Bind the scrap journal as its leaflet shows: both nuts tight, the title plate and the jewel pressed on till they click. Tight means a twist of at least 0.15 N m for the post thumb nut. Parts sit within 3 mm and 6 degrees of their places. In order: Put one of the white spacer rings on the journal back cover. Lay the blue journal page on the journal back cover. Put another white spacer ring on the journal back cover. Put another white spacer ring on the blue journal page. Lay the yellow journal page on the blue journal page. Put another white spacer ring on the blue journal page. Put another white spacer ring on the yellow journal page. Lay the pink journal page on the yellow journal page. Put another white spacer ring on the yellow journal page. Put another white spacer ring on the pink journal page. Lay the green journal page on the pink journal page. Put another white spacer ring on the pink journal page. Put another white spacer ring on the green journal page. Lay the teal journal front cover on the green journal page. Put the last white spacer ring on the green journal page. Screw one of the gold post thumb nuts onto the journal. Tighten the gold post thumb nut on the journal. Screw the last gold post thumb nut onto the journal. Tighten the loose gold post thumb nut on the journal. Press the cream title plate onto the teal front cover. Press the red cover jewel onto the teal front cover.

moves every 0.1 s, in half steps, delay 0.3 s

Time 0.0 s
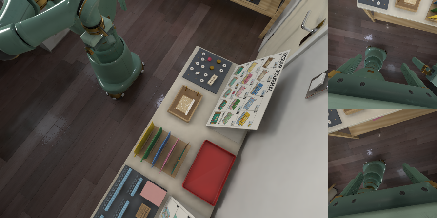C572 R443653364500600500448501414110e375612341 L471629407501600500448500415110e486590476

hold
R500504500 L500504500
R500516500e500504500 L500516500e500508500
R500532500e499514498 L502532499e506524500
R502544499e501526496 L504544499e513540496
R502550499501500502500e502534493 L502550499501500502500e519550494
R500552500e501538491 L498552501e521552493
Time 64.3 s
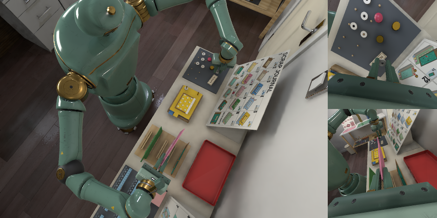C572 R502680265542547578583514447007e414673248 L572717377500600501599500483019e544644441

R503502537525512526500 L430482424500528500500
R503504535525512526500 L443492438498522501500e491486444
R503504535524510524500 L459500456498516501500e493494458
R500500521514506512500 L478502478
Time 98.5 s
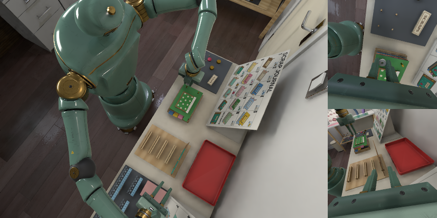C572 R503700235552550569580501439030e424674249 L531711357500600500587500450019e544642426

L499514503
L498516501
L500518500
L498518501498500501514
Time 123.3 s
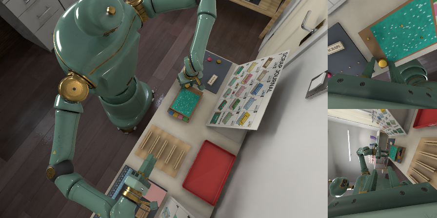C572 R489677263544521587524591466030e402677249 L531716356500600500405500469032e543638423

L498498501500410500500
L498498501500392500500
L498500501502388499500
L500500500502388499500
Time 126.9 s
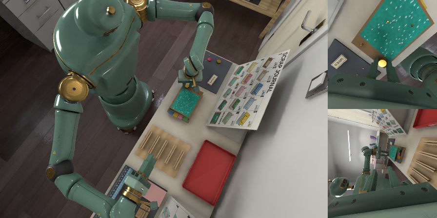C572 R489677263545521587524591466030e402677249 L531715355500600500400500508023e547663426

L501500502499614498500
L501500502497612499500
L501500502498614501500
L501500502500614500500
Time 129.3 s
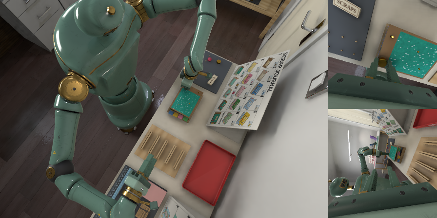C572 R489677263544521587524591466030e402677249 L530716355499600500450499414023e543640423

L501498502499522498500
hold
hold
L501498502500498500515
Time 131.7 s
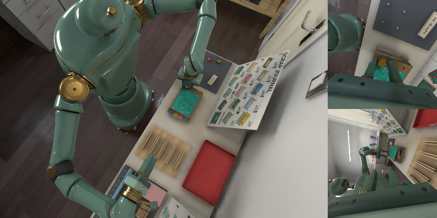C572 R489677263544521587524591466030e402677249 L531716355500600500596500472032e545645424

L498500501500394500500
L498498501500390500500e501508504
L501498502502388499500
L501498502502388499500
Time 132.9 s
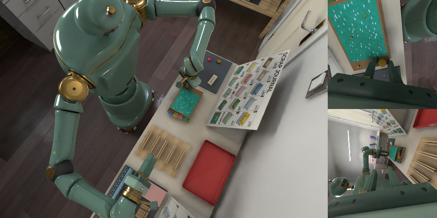C572 R489677263544521587524591466030e402677249 L531716355500600500435500576032e547657425

L498500501500436500500
L499500503500480500500
hold
L500500500500508500500
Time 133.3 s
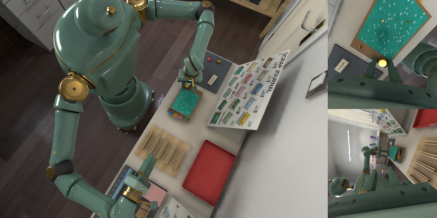C572 R489677263544521587524591466030e402677249 L531716355500600500400500502025e547662425

L500500500500548500500
L500500500500590500500
L501500502500608500500
L501500502498612501500
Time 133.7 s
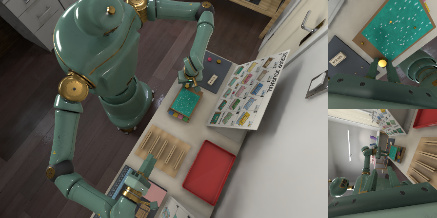C572 R489677263545521587524591466030e402677249 L531716355500600500400500495024e547663425

L501500502498612501500
L501500502499612498500
L501500502499612498500
L501500502500612500500
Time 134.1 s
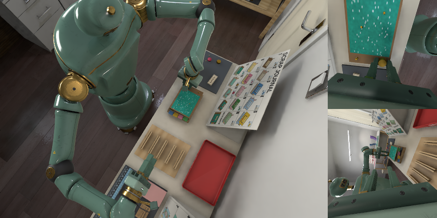C572 R489677263544521587524591466030e402677249 L531716355499600500425500566024e547658426

L501498502498612501500
L501498502498610501500
L501498502499612498500
L501498502499612498500
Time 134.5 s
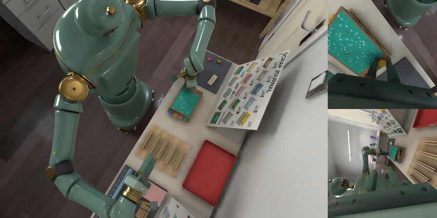C572 R489677263544521587524591466030e402677249 L531716355499600500502500600024e546653425

L501498502498608501500
L501498502498606501500
L501498502500608500500
L501498502500610500500
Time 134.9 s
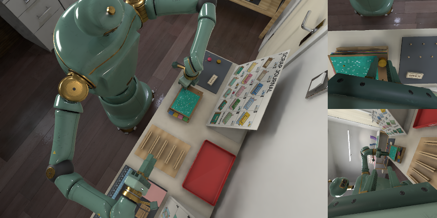C572 R489677262544521587524591466030e402677249 L531716355500600500577500564024e546649425

L501498502500612500500
L501498502500612500500
L501498502500612500500
L501498502498612501500
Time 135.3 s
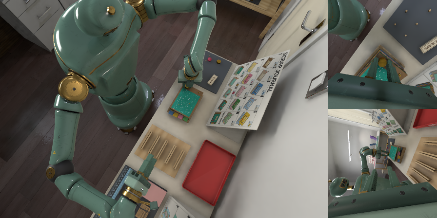C572 R489677262544521587524591466030e402677249 L531716355500600500599500486024e545646424

L501498502498612501500
L501498502499612498500e494480495
L501498502499612498500
L501498502500612500500
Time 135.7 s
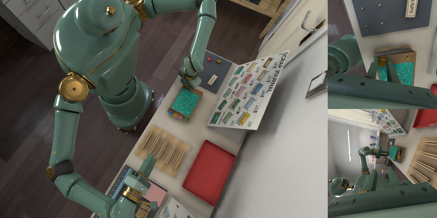C572 R489677262544521587524591466030e402677249 L530716355499600500553500415024e544643424

L501498502500612500500
L501498502500612500500
L501498502500610500500
L501498502500604500500
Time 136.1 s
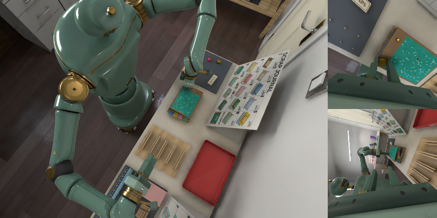C572 R489677262544521587524591466030e402677249 L530716355500600500469500405024e543639423

L501498502500564500500
L501498502500522500500
hold
hold
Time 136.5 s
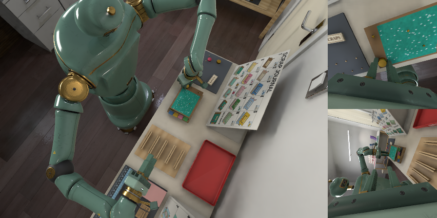C572 R489677263544521587524591466030e402677249 L530716355500600500409500459024e543637422

L501498502500498500514
L501498502500498500508
hold
hold
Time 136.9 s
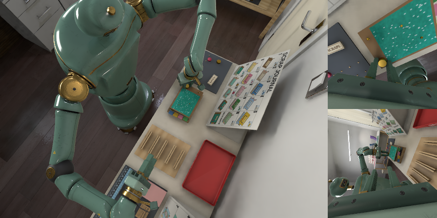C572 R489677263544521587524591466030e402677249 L530716355500600500405500469024e543637422

L498498501500494500500
L498498501500458500500
L500500500500418500500
L500500500500400500500
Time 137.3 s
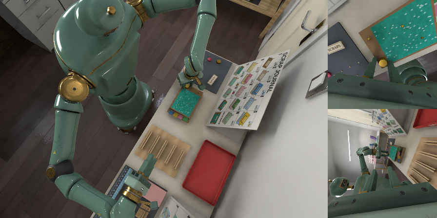C572 R489677263544521587524591466030e402677249 L531716356500600500405500468032e543637423

L500498500499398498500
L498498501500398500500
L498500501500398500500
L500500500500398500500e501506497
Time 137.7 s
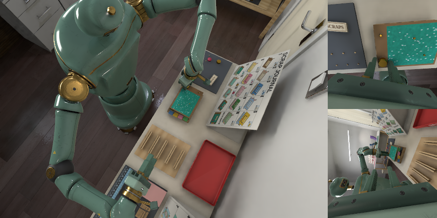C572 R489677263544521587524591466030e402677249 L531716355499600500434500425032e543639423

L499500503500398500500
L499498503500398500500
L498498501500398500500
L500500500502398499500
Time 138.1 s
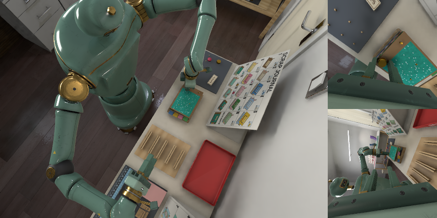C572 R489677263544521587524591466030e402677249 L531716355500600500507500400032e544640423

L500500500502398499500
L498500501500398500500
L498498501500406500468
L498500501500444500500
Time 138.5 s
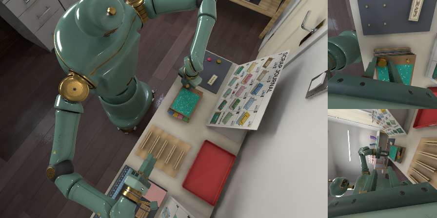C572 R489676263545521587524591466030e402677249 L531716356500600500576500435032e544643424

L500498500499480498500
hold
L500498500500508500500
L500498500500550500500
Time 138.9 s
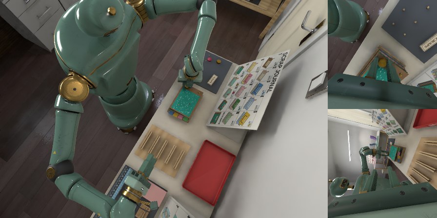C572 R489677263544521587524591466030e402677249 L531716356499600500600501493024e545645424

L500500500500594500500
L500498500498610501500
L500498500498612501500
L500498500500616500500
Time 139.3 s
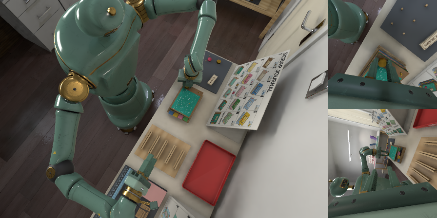C572 R489677263544521587524591466030e402677249 L531716355500600500598500478024e545645424

L500498500500614500500
L498498501498614501500
L499498503498610501500
L499498503500580500500
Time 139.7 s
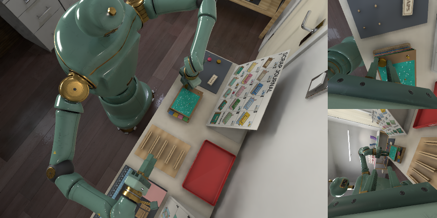C572 R489677263544521587524591466030e402677249 L531716355500600500546500411024e544642423

L499498503500546500500e496486499
L501498502500522500500
hold
hold
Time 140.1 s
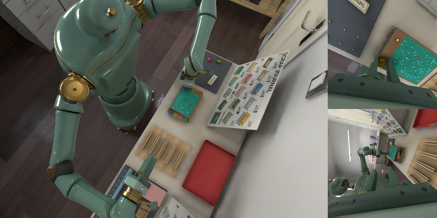C572 R489677262545521587524591466030e402677249 L531716355500600500472500404024e544640423

hold
L499498503500542500500
L499498503500578500500
L499498503500558500500
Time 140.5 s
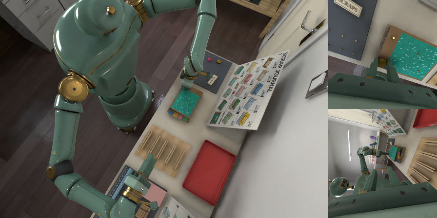C572 R489677262544521587524591466030e402677249 L531716355500600500463499407024e543639423

hold
hold
hold
L501500502499546498500
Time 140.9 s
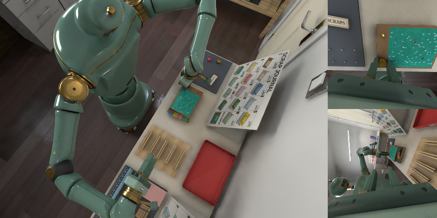C572 R489677263544521587524591466030e402677249 L530716355499600499432499427024e543638423

L501500502499586498500
L501500504502562499500
L501500504502522499500
hold
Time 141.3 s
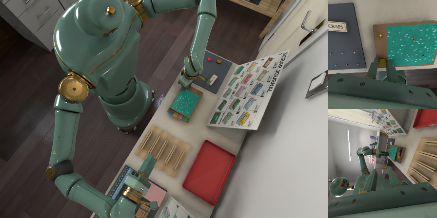C572 R489677263544521587524591466030e402677249 L531716355500600499421499438024e543638423

hold
L501500502500500500500
hold
hold
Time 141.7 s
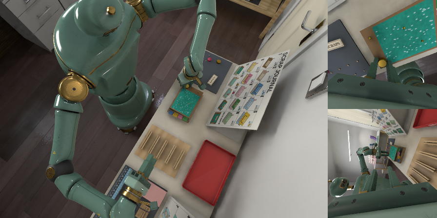C572 R489677263544521587524591466030e402677249 L530716355500600500407500462024e542637422

hold
L501500502500500500515
L501500502500500500508
hold
L498498501
L498498501500484500500
L498498501500444500500
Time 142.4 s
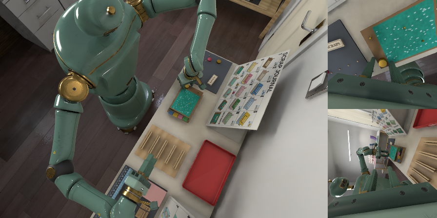C572 R489677263544521587524591466030e402677249 L531716355500600500407500462032e542637422

L501500502502410499500
L501500502502400499500
L500500500500400500500
L498500501500400500500
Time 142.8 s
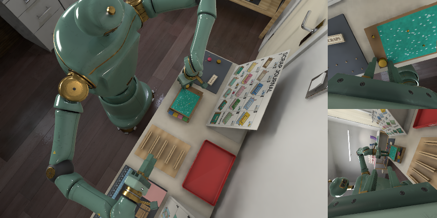C572 R489677263544521587524591466030e402677249 L531716355500600500417499445032e543637423

L499500503500414500468
L498498501499454498500
hold
hold
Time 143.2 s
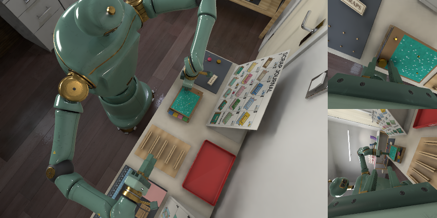C572 R489677263544521587524591466030e402677249 L531716355499600500479500402032e543640423

L501498502
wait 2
L500498500500510500500
L500498500500522500500
L500498500500528500500
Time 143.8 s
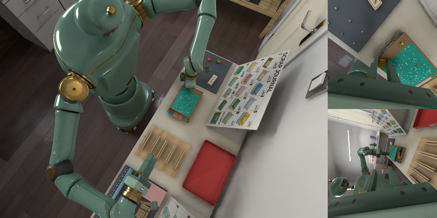C572 R489677263544521587524591466030e402677249 L531716355500600500499500400024e544640423

L501498502500528500500
L498498501500498500500
hold
hold
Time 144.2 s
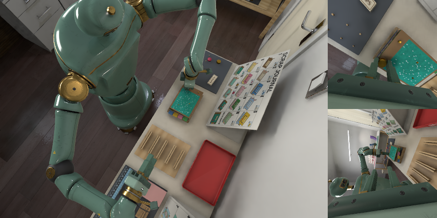C572 R489677263544521587524591466030e402677249 L531716355500600500486500401023e543640423

hold
hold
L501498502500512500500
L501500502500524500500
L498500501500518500500
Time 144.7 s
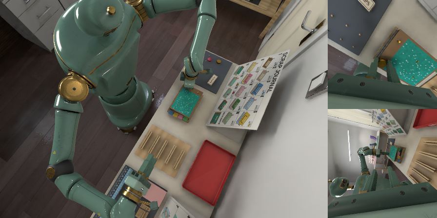C572 R489677263544521587524591466030e402677249 L531716355500600500487500401024e543640423

L498498501500508500500
hold
hold
L498498501500508500500
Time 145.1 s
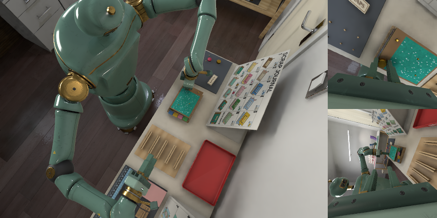C572 R489677263544521587524591466030e402677249 L531716355500600500476500403024e543640423

L498498501500514500500
L499498503500512500500
hold
hold
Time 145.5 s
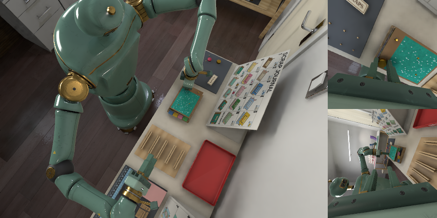C572 R489677263544521587524591466030e402677249 L531716355500600500473500404024e543640423

L501500502500508500500
L501500502500516500500
hold
L499498503
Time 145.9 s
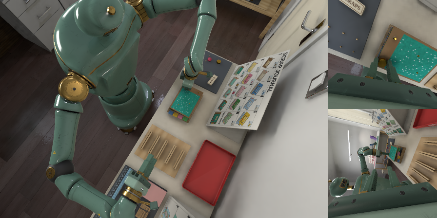C572 R489677262544521587524591466030e402677249 L531716355500600500469500405024e543639423

hold
hold
L499498503500502500515
L499498503500502500508
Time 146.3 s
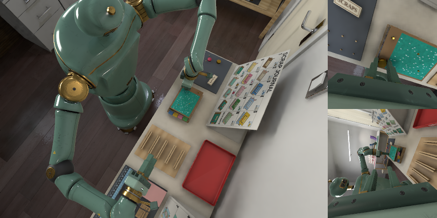C572 R489677262544521587524591466030e402677249 L531716355500600500463500407024e543639423

hold
hold
hold
hold
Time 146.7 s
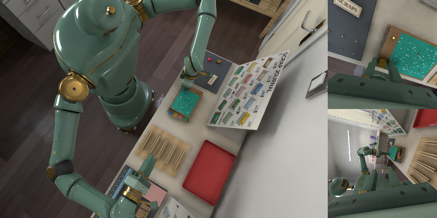C572 R489677263544521587524591466030e402677249 L531716355500600500462499408032e543639423

L498478501
L504458505500490500504
L530468528502452499500
L557488553501412497500
L569506566499394498497
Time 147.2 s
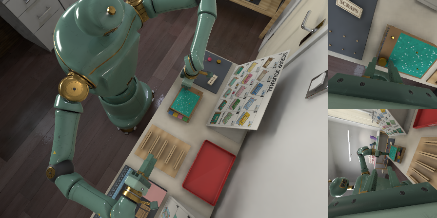C572 R489677263544521587524591466030e402677249 L531713355500600500463500407032e543638423

L572514567500392500500
L571518566500390500500
L569520566500390500500
L569520566502390499500
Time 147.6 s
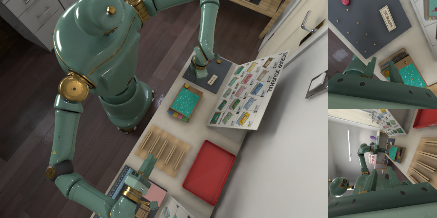C572 R489677263544521587524591466030e402677249 L543711367500600500528500404033e543638435

L571518566501390497500
L571518566501392497500
L569520566499392498500e493518536
L569524564500392500500
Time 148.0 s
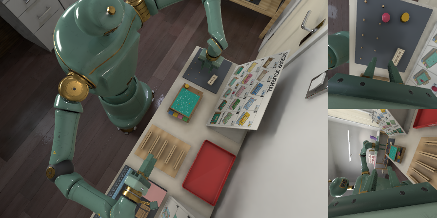C572 R489677263545521587524591466030e402677249 L559716382500600500591500459033e543644449

L568526562500394500500
L554528552501414497500
L536522535501442497500
L517512515499472498500
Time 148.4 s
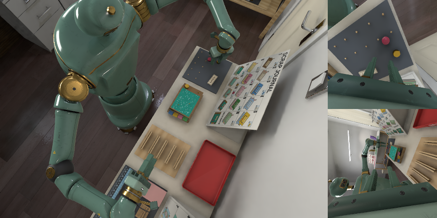C572 R489677263545521587524591466030e402677249 L575721397499600500591501540033e541649457

L506502505499492498500
hold
hold
L498508501
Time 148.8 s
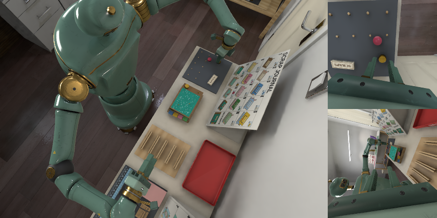C572 R489677263545521587524591466030e402677249 L582725403500600500570500571033e541653460

L496518499501502502500
L496526499
L498524501
L501514502
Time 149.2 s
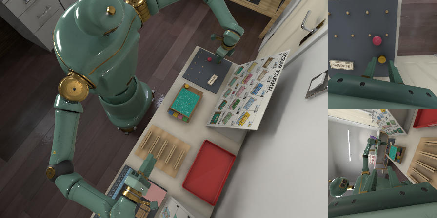C572 R489677263544521587524591466030e402677249 L582727403500600500570500571033e541654460

hold
hold
L497498499500500500483
hold
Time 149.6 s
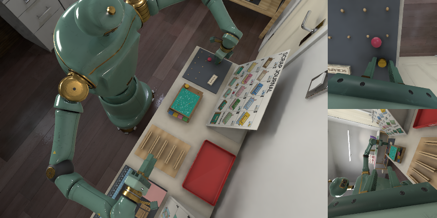C572 R489677263544521587524591466030e402677249 L581731403500600500570500571033e541656459

hold
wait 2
L499500503499500498492
hold
hold
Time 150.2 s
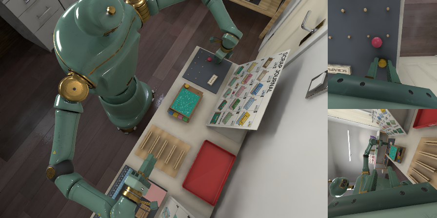C572 R489677263544521587524591466030e402677249 L581731403499600500570500571023e541656459

L500498500
L500496500
L499478498
L496458493500492500500
L480450469503456501500
